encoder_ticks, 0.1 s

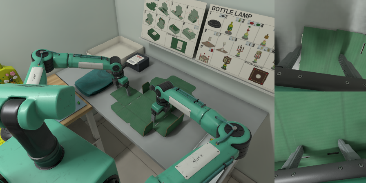R joints 93 26 -99 95 94 -74 -11, 600 -43 16, 3 14 -99, 98 -18 0, 90. L joints 103 43 -114 92 98 -68 34, 657 254 17, 10 -7 -99, -20 -98 5, 100. Torso joints 446. Base. Camera -18 -377 837, 58 45 -67, 57 -82 -5
3109,2341,918,3123,3115,1206,1919,90,3222,2536,750,3089,3166,1272,2438,100,446,0,0,2048

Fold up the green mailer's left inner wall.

3098,2339,910,3122,3103,1220,1922,90,3218,2530,746,3088,3164,1280,2443,100,444,0,0,2048
